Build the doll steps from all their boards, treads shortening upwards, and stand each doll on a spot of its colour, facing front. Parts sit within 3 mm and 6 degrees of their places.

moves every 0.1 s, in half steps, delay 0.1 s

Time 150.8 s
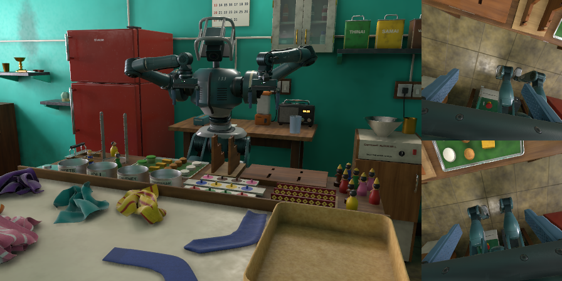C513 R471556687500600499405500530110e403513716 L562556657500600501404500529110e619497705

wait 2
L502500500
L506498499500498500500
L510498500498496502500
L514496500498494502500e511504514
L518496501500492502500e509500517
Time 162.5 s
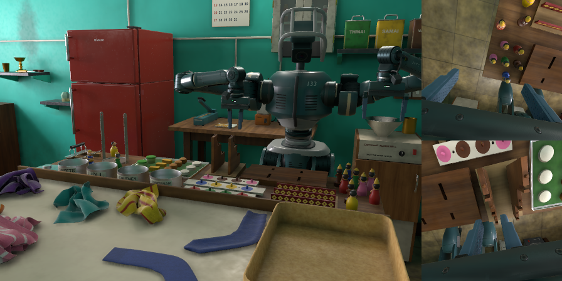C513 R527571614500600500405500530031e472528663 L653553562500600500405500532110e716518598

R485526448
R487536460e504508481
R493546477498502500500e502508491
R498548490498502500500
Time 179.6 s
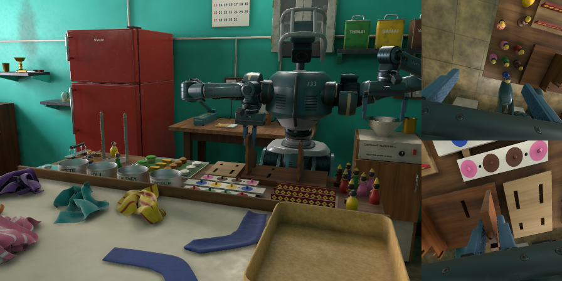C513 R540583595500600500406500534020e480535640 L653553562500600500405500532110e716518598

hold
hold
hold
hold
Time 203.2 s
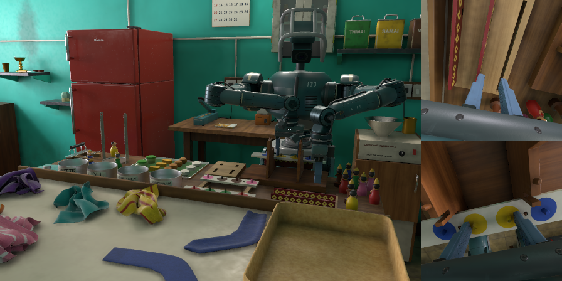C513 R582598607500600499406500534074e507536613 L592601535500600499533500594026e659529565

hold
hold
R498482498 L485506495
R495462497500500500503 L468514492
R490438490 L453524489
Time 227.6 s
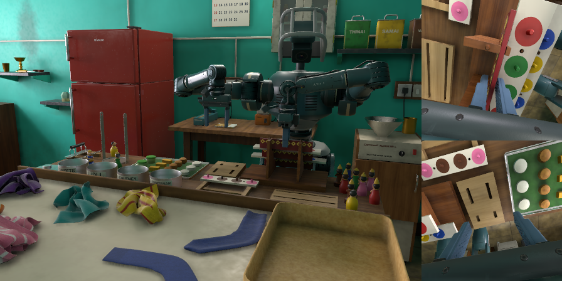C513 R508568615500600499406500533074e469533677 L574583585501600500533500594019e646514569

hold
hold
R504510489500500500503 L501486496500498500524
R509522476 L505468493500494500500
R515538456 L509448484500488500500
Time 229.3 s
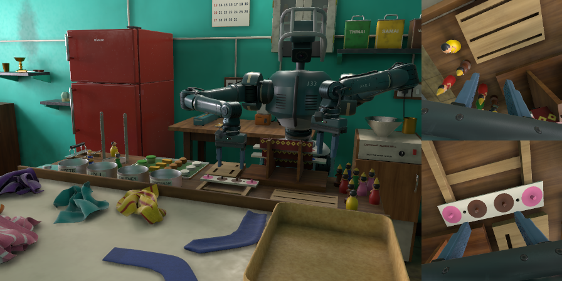C513 R521601579500600499406500534077e479544642 L602582543501600500436500577044e671516570

L548544427500448500500
L546542429500452500500e501518496
L541538434500456500500
L531528453498466500500
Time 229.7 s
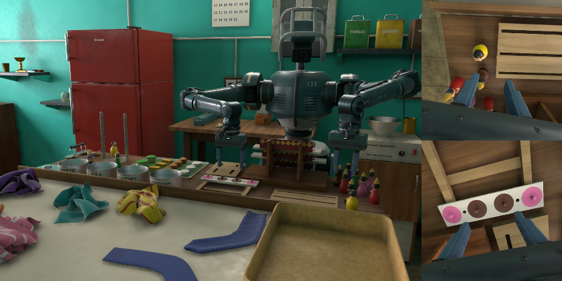C513 R521601579500600499406500534077e479544642 L613592527501600500412500547044e673521569

L520520469498478498500
L509508484500490498500
L501502496500498500500
hold
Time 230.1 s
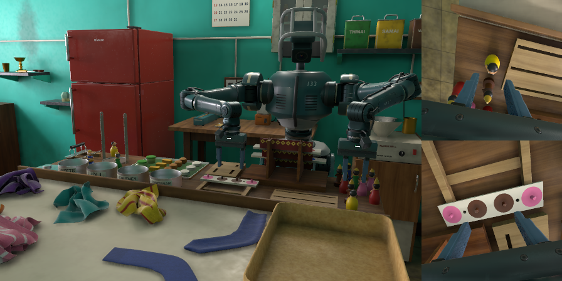C513 R521601579500600499406500534077e479544642 L617595521501600500406501534044e672524568

hold
R496512491
R494524483
R497536486
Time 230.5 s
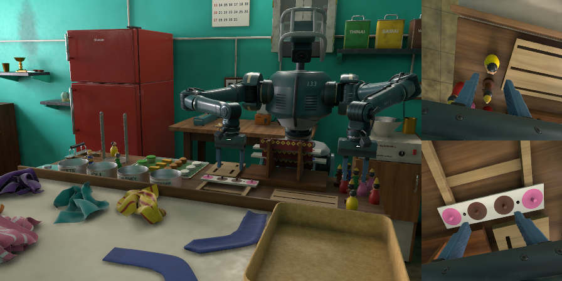C513 R520603577500600499406500534077e480545641 L616595521501600500406501534044e673524568

R498542492
R499538496
R500526500
R500514502
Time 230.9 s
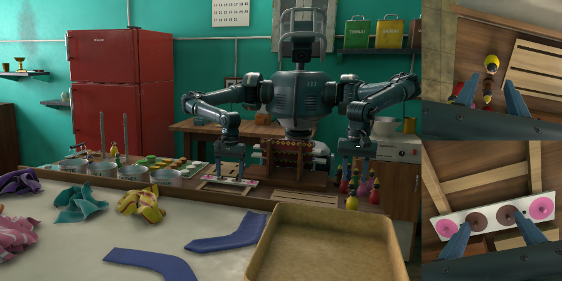C513 R520611576500600499406500534077e481548640 L616595521501600500406501534044e673524568

hold
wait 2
R500498500500500500460
R500498500500500500460
R500500500500500500460
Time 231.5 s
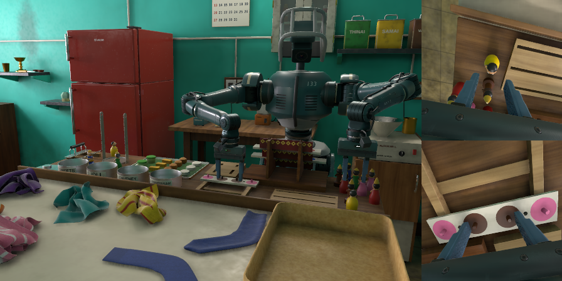C513 R520612576500600499406500534076e481549640 L616595521501600500406501534044e673524568

R500500500500500500460
R500500500500500500490
R500500500500500500490
R500500500500500500490
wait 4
R500488500
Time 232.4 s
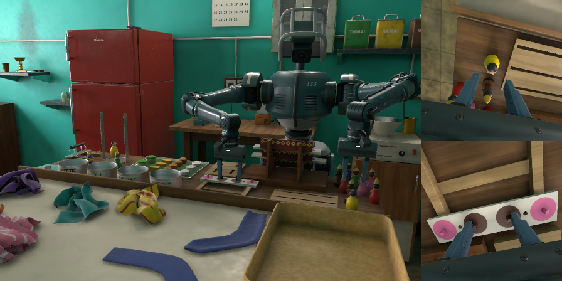C513 R520612576500600499406500534065e481549640 L616595521501600500406501534044e673524568

R502470500
R506450499
R512434499
R519416502
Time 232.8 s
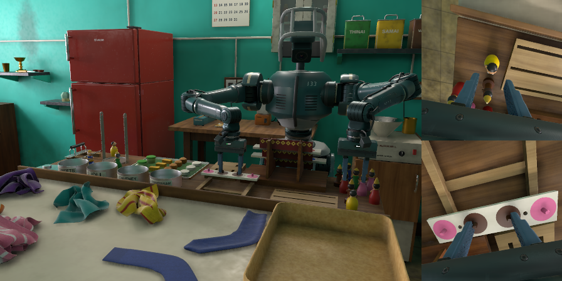C513 R521604576500600499406500534065e481546640 L616595521501600500406501534044e673524568

R525404503e507454484
R531398502e510448481 Le500500500
R535396503
R542398504
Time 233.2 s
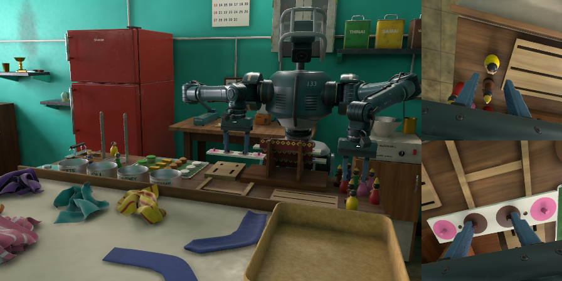C513 R527582577500600499406500534065e482537637 L616595521501600500406501534044e673524568

R552408505
R573434507
R592462509
R604486511
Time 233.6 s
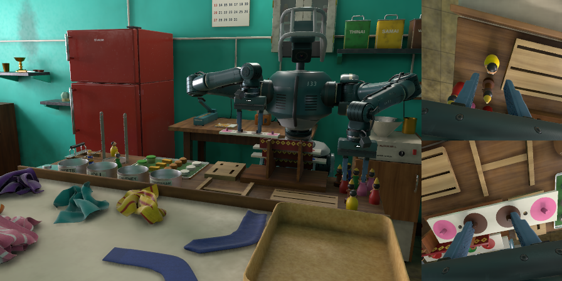C513 R541565578500600499406500534065e487528631 L616595521501600500406501534044e673524568

R609500512
R607510512
R596514510e555492458
R571514508500498498500
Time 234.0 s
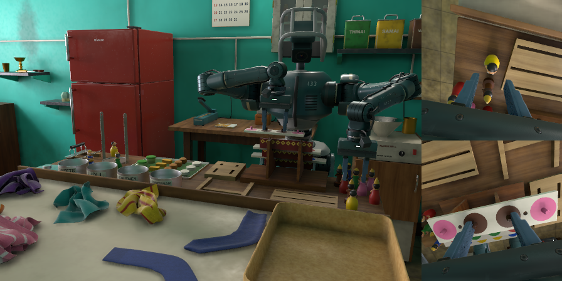C513 R564565581500600499406500534065e499526619 L616595521501600500406501534044e673524568

R546510505
R523506501
R506502501
hold
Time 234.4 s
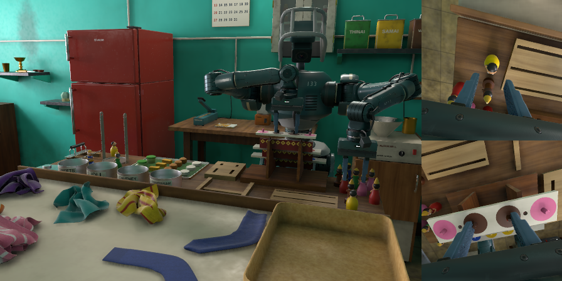C513 R573567582500600499406501533065e506525615 L616595521501600500406501534044e673524568

hold
hold
R497504496
R497506495
R497508495
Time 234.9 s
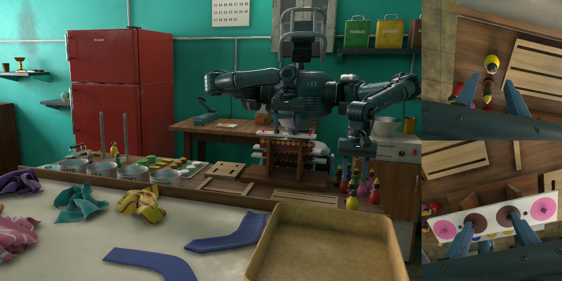C513 R573568582500600499406501533065e506525615 L616595521501600500406501534044e673524568

R499510496
R500512498
R500512500
R500510500
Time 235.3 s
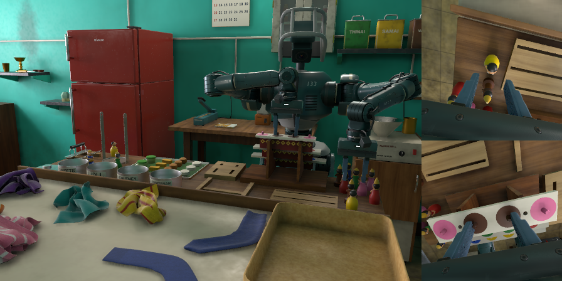C513 R572570581500600499406501533065e506527614 L616595521501600500406501534044e673524568

R500510500
R500510500
hold
R500500500
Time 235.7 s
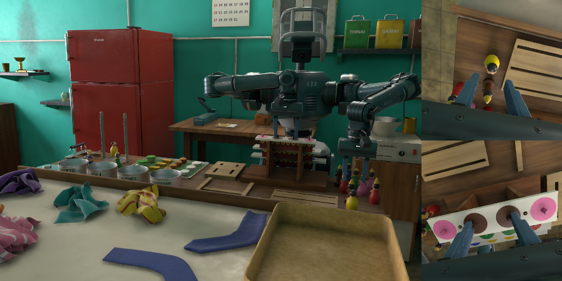C513 R572572581500600499406501533065e506528614 L616595521501600500406501534044e673524568

hold
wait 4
R500500500500500500510
hold
hold
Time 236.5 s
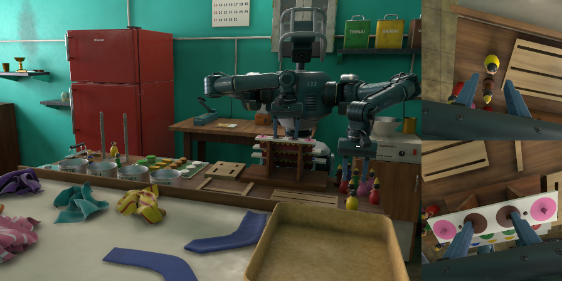C513 R572572581500600499406501533071e506528614 L616595521501600500406501534044e673524568

hold
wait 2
R498484500 L499516494500504500500
R495466503 L498534488500506500500
R487450507 L498556488500506500500
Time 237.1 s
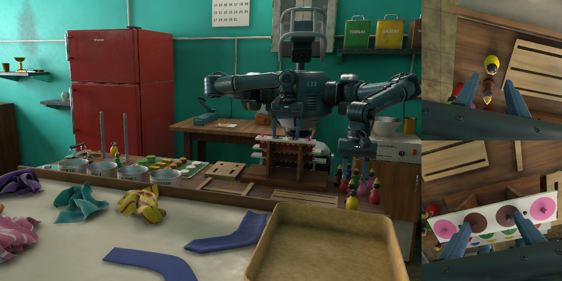C513 R572571581500600499406501533075e506527615 L616596520501600500407501536044e672525568

R474442514 L499570494500506500500
R450456525e461460539 L500570498
R430480537e442470555 L500556500
R416498546e432498563 L498542500
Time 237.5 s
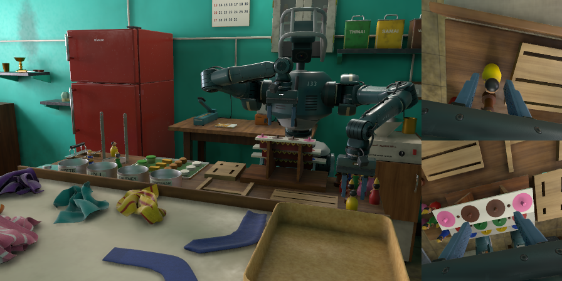C513 R566560584500600499406501533075e501521619 L616610519501600500408501539044e670532566

R410512549e429516570 L498528500
R410516549 L500514500
R410516549
R410516549 L500500500
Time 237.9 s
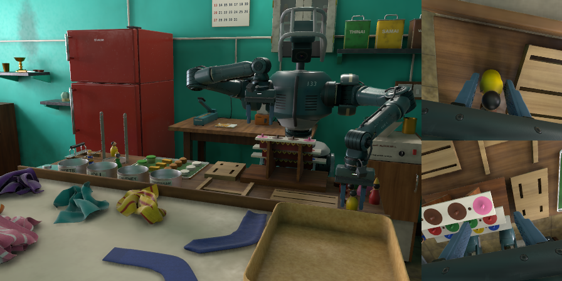C513 R547562595500600498406501533075e485523635 L616617519501600500408501539044e668536566

R408516550 L500500500500500500460
R408516550 L500500500500500500460
R410514548 L500500500500500500460
R414514547502500502500 L500500500500500500490
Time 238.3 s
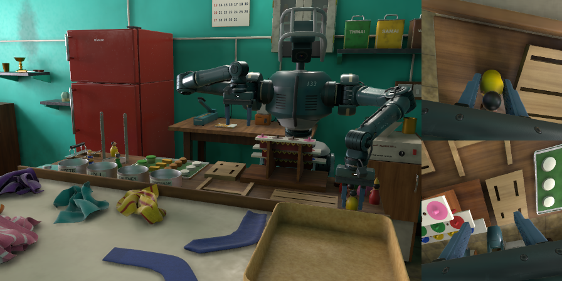C513 R527565605500600498406501533075e473529656 L616617519501600500408501539036e668536566

R423514541 L500500500500500500490
R441510531 L500500500500500500490
R461506520
R482504510
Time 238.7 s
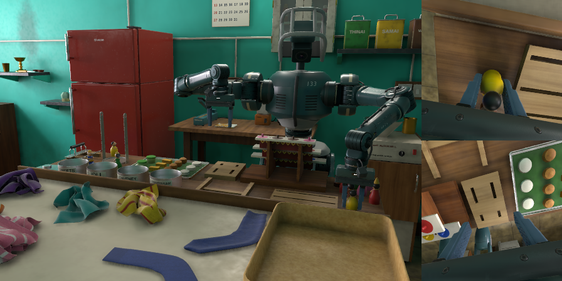C513 R510568614500600499406500533075e470533674 L616617519501600500408501539035e668536566

hold
R500500500
hold
L500498500
L500488500
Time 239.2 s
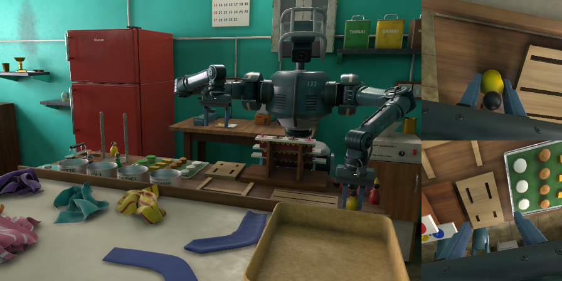C513 R508568616500600499406500533075e469534677 L616617519501600500408501539035e668536566

L498476502
L496460509e507474503
L493444516e511462506
L491430526e516456509
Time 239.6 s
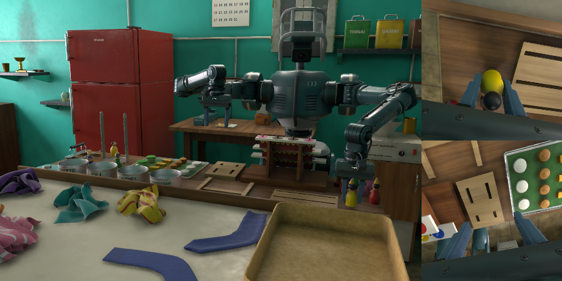C513 R508568615500600499406500533075e469534677 L615610520501600500408501539035e669533566

Re500496502 L489420535
L485414546500498500500
L479416556
L477426564502498500500
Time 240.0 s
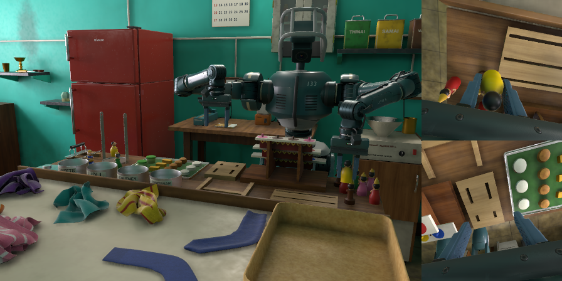C513 R508568616500600499406500533075e469533677 L612593529501600499408501538035e673523568

L474434571502498500500
L473438575
L471442578500498500500e499458515
L470442580500496500500
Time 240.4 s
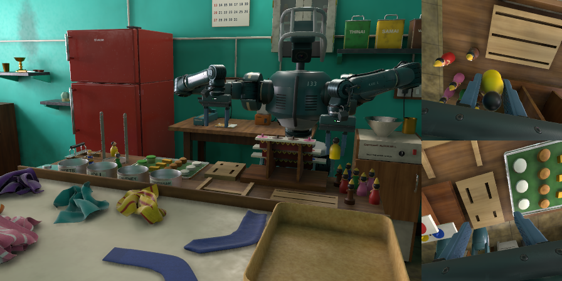C513 R508568616500600499406500533075e469533677 L606578544501600499407501537035e676514571

L470444582502496500500
L471452584
L469458586502498500500
L469468584e476466511
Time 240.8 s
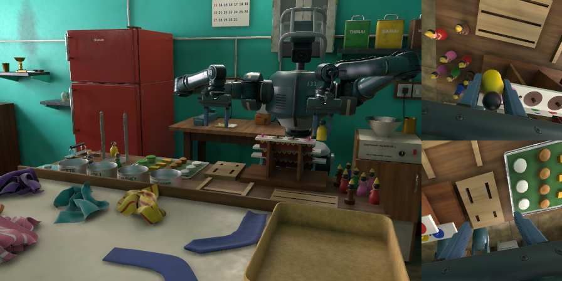C513 R508568616500600499406500533075e469533677 L600566563501600500406501535035e674506574

L471480578500498500500e474468512
L478490560
L484496540502498502500
L492498520
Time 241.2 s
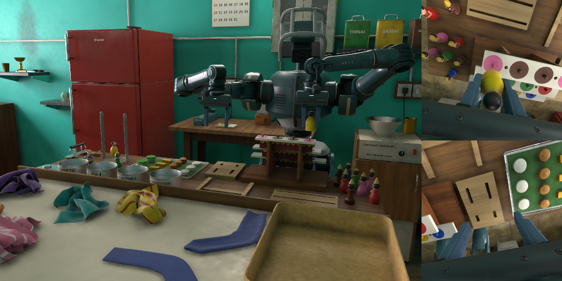C513 R508568616500600499406500533075e469533677 L594562578501600499406501534035e669500576

hold
hold
hold
B496498500
B486492500
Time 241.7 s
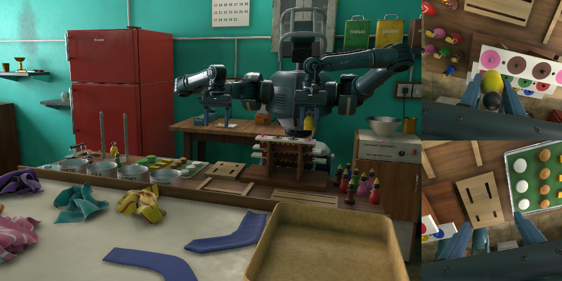C513 R508568616500600499406500533075e469533677 L593562579500600500406500533035e668499576

B472484500
L499498504498500498500 B461478499
B459476499
B463479500
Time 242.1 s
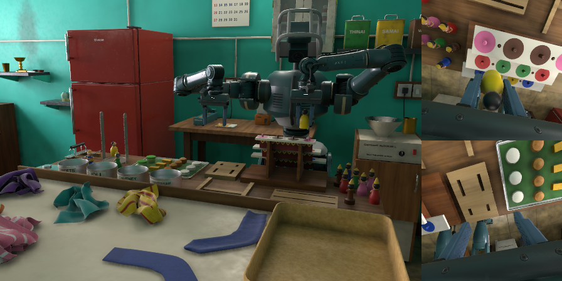C513 R505568628500600500406500533075e467533689 L591562591501600500406501533035e665499588

B474485500
B489494500
hold
hold
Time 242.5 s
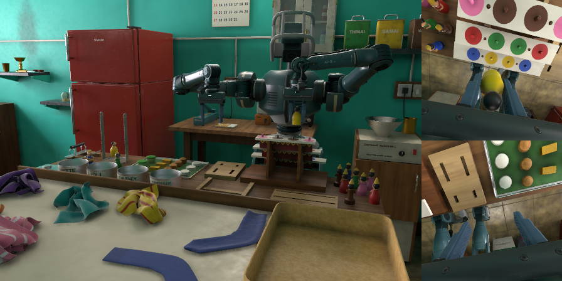C513 R503568642500600499406500534075e465533703 L588562606501600499406501533035e663499602

hold
hold
hold
hold
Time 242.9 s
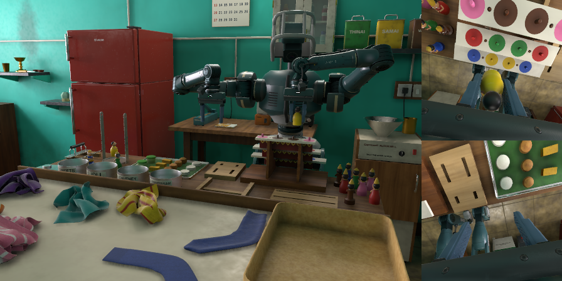C513 R503568641500600499406500534075e465533702 L588562604501600500406501533035e663499601

L500516500
L500538500
L500564500
L500586500
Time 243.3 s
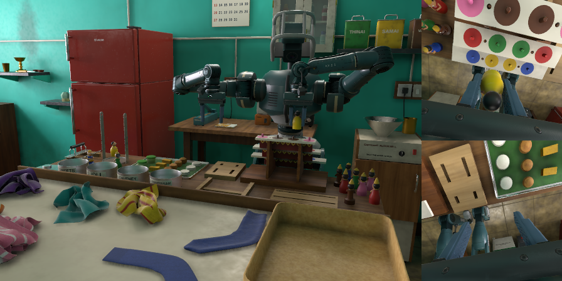C513 R503568641500600499406500534075e465533702 L588568604501600500406501533035e662501600

L500596502e486536481
L500592500e484534483
L500572500500500502500e487528486
L500546500
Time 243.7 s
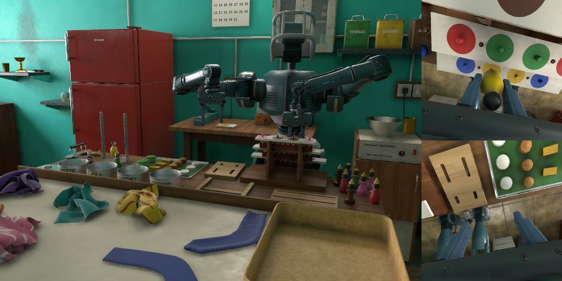C513 R503568641500600499406500534075e465533702 L589588604501600500406501533035e659508596

L500522500
hold
hold
hold
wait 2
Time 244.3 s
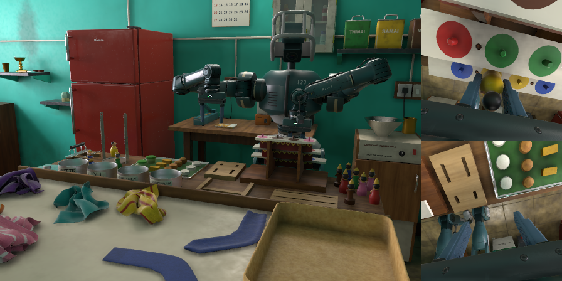C513 R503568641500600499406500534075e465533703 L589592604500600500406500533035e658511595

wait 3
L502502500
L502506500
L502510500
L500510500
L500510502
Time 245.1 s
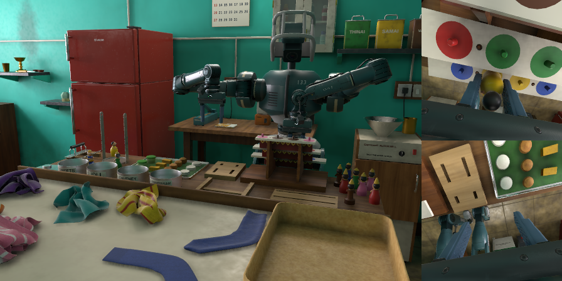C513 R503568641500600499406500534075e465533703 L589593604500600500406500533035e659512595

L500512500
L500512500
L500510500
hold
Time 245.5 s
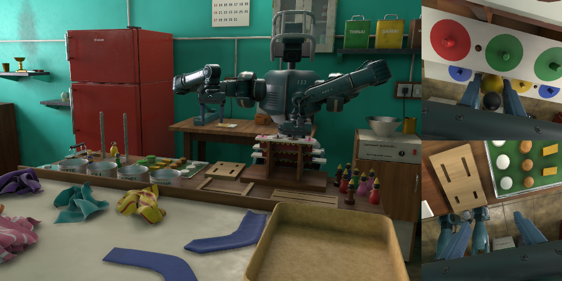C513 R503568641500600499406500534075e465533703 L589596604500600500406500533035e658513594

L500502500500502500500
hold
hold
L500502500500500500510
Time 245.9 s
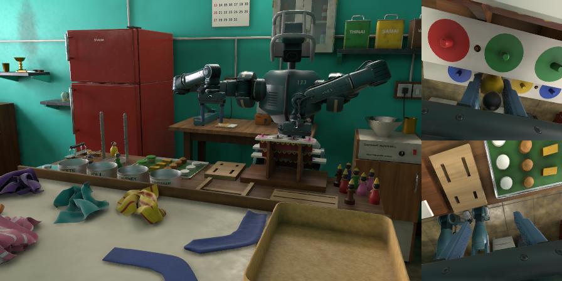C513 R503568641500600499406500534075e465533703 L589596604501600500406501534035e658513594

L500502500500500500508
hold
hold
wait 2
L500484500
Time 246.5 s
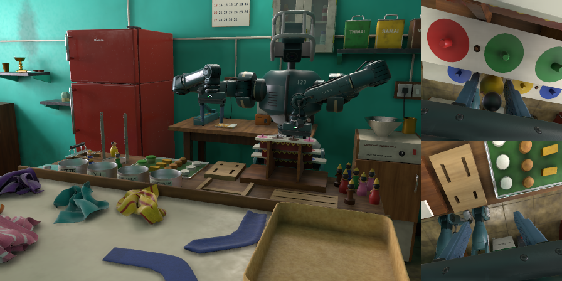C513 R503568641500600499406500534075e465533703 L589597604501600500406501534043e658513594

L500464500
L502440500
L504420499e518462519
L508414498500502500500e523460522
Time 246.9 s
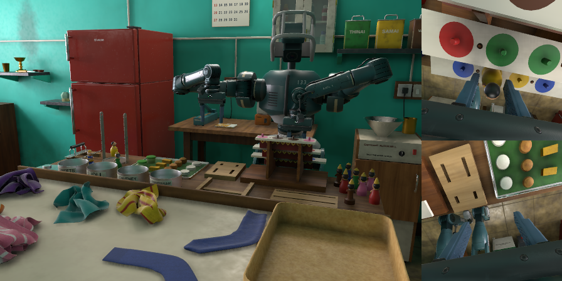C513 R503568641500600499406500534075e465533703 L589589604501600500406500534043e660510595

L516422497500504500500e528470519
L535452491500508500500e542488516
L554486486500512498500
L574516482500516498500
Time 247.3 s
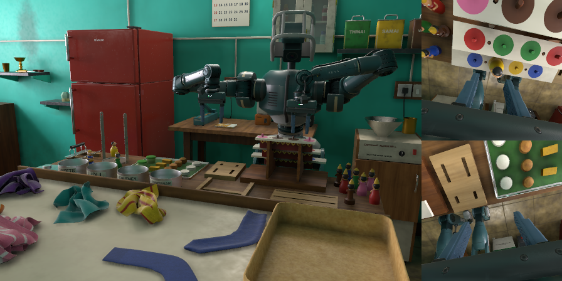C513 R503568641500600499406500534075e465533702 L593573603500600500407500537043e667504600

L585536478500520500500
L591548477500522500500
L592550479500522500500e586542529
L592548479500520498500
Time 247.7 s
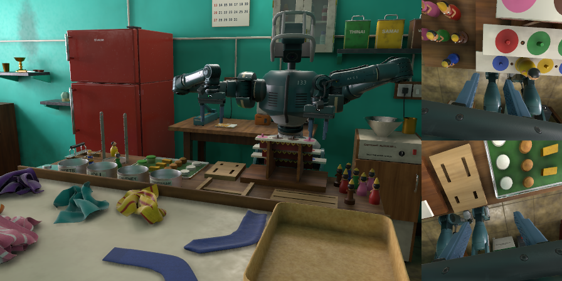C513 R503568641500600499406500534075e465533702 L611580599500600500413500550043e685512603

L589546477500520498500
L585546478500520498500
L578542482500518498500
L558530486500514500500
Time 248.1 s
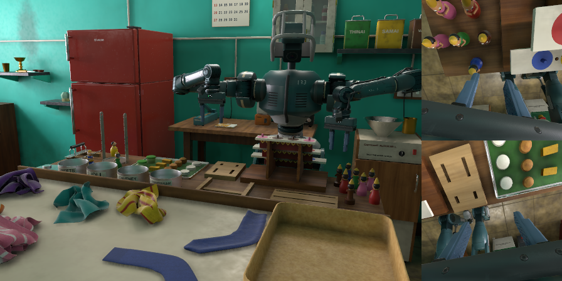C513 R503568641500600499406500534075e465533703 L631590595501600500422500563043e702522612

L539520490500508500500
L520510496500504498500
hold
hold
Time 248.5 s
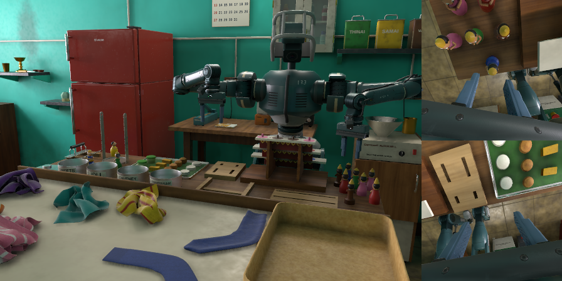C513 R503568641500600499406500534075e465533703 L640595593501600500427500569043e709528618

hold
L495516495
L490534492500498500500
L493556495
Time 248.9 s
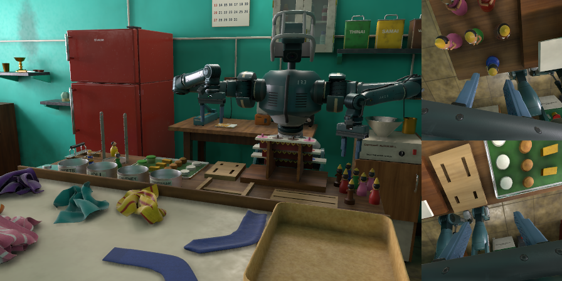C513 R503568641500600499406500534075e465533702 L640596592501600500427501569043e709528617

L497570496
L500566498
L500556500
L500540500
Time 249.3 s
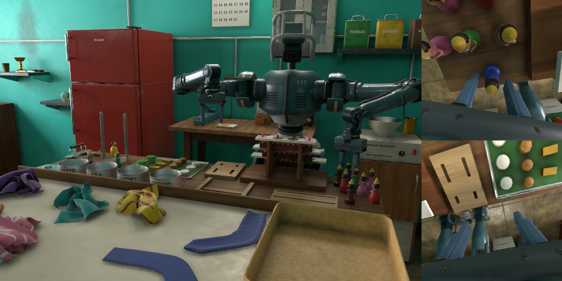C513 R503568641500600499406500534075e465533702 L639610591501600500427501568043e706531613

L500528500
L498514500
hold
hold
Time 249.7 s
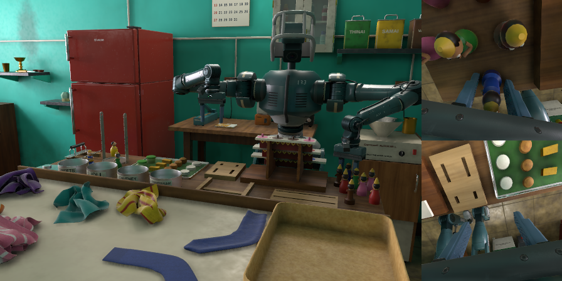C513 R503568641500600499406500534075e465533702 L639617591501600500427501568043e705533612

hold
L500500500500500500460
L500500500500500500460
L500500500500500500461
hold
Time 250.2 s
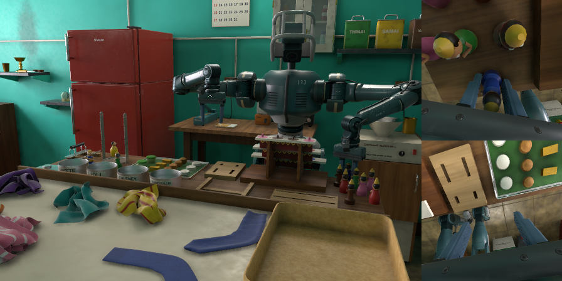C513 R503568641500600499406500534075e465533702 L639617591501600500427501568035e705533612

hold
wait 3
L500490500
L500476500
L492462502500496500500
